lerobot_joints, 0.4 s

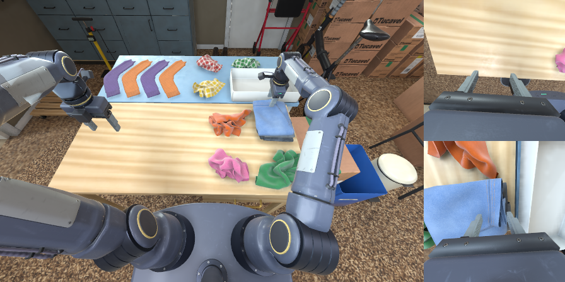R joints 8 63 11 39 -31 72 -87, 690 -278 921, 11 0 -99, 99 0 11, 55. L joints 26 5 11 99 -21 72 -10, 381 378 1071, 0 -1 -100, -1 -100 1, 72. Torso joints 528. Base. Camera 43 2 1528, 54 2 -84, 3 -100 0
{"right_j1.pos": 8.4, "right_j2.pos": 63.3, "right_j3.pos": 11.4, "right_j4.pos": 39.1, "right_j5.pos": -31.1, "right_j6.pos": 72.4, "right_j7.pos": -87.1, "right_grip.pos": 50, "left_j1.pos": 26.1, "left_j2.pos": 4.7, "left_j3.pos": 10.6, "left_j4.pos": 98.8, "left_j5.pos": -20.9, "left_j6.pos": 72.0, "left_j7.pos": -10.2, "left_grip.pos": 65, "t1.pos": 527.7, "forward.pos": 0.0, "left.pos": 0.0, "turn_left.pos": 0.0}

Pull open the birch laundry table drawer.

{"right_j1.pos": 6.7, "right_j2.pos": 53.5, "right_j3.pos": 11.2, "right_j4.pos": 46.2, "right_j5.pos": -29.6, "right_j6.pos": 77.2, "right_j7.pos": -82.8, "right_grip.pos": 50, "left_j1.pos": 26.1, "left_j2.pos": 4.7, "left_j3.pos": 10.6, "left_j4.pos": 98.9, "left_j5.pos": -20.9, "left_j6.pos": 72.0, "left_j7.pos": -10.2, "left_grip.pos": 65, "t1.pos": 527.6, "forward.pos": 0.0, "left.pos": -0.1, "turn_left.pos": 0.0}
